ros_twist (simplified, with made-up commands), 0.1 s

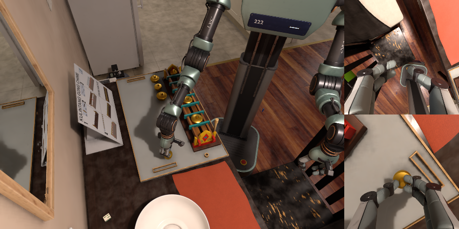R 542 -327 802, 0 0 -100, 100 -5 0, 8, tips 0 -14 146, 12 12 147, -12 11 147. L 523 260 967, -1 1 -100, 8 -100 -1, 24, tips 0 21 145, 12 -20 147, -12 -20 146. Base. Camera 1083 -114 1800, -60 -21 -77, -33 94 0

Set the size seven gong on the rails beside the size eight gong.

right_twist: {linear: {x: -0.003, y: 0.000, z: 0.007}, angular: {x: 0.00, y: 0.00, z: 0.00}}
right_gripper: {position: 0.005}
right_thumb: {thumb_x: 0.000, thumb_y: 0.029, thumb_z: -0.013}
right_index: {index_x: 0.000, index_y: -0.029, index_z: -0.008}
right_middle: {middle_x: 0.000, middle_y: 0.000, middle_z: 0.000}
left_twist: {linear: {x: 0.000, y: 0.000, z: 0.000}, angular: {x: 0.00, y: 0.00, z: 0.00}}
left_gripper: {position: 0.024}
left_thumb: {thumb_x: 0.000, thumb_y: 0.000, thumb_z: 0.000}
left_index: {index_x: 0.000, index_y: 0.000, index_z: 0.000}
left_middle: {middle_x: 0.000, middle_y: 0.000, middle_z: 0.000}
cmd_vel: {linear: {x: 0.000, y: 0.000}, angular: {z: 0.00}}
